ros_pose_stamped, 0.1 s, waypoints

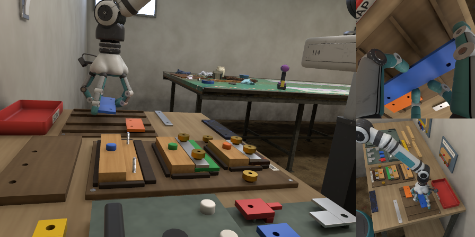R 681 -246 38, 0 0 -100, -100 1 0, 47, tips 0 -32 134, 97 -32 141, 18 25 133, -18 26 134, -97 -33 141. Base. Camera 672 543 195, -24 -94 -23, -97 23 8
pose: {position: {x: 0.6814, y: -0.2459, z: 0.0377}, orientation: {x: 0.704, y: -0.710, z: 0.001, w: 0.001}}
gripper: {position: 0.0468}
thumb: {thumb_x: 0.0000, thumb_y: -0.0319, thumb_z: 0.1335}
index: {index_x: 0.0971, index_y: -0.0317, index_z: 0.1409}
middle: {middle_x: 0.0180, middle_y: 0.0253, middle_z: 0.1330}
ring: {ring_x: -0.0179, ring_y: 0.0257, ring_z: 0.1335}
little: {little_x: -0.0974, little_y: -0.0325, little_z: 0.1407}
base: {forward: 0.0000, left: 0.0000, turn_left: 0.000}

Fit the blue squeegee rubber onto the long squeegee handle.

pose: {position: {x: 0.6794, y: -0.2161, z: 0.0498}, orientation: {x: 0.816, y: -0.577, z: 0.001, w: 0.001}}
gripper: {position: 0.0324}
thumb: {thumb_x: 0.0000, thumb_y: -0.0281, thumb_z: 0.1318}
index: {index_x: 0.0930, index_y: -0.0302, index_z: 0.1427}
middle: {middle_x: 0.0172, middle_y: 0.0228, middle_z: 0.1312}
ring: {ring_x: -0.0162, ring_y: 0.0216, ring_z: 0.1317}
little: {little_x: -0.0938, little_y: -0.0309, little_z: 0.1431}
base: {forward: 0.0000, left: 0.0002, turn_left: 0.000}
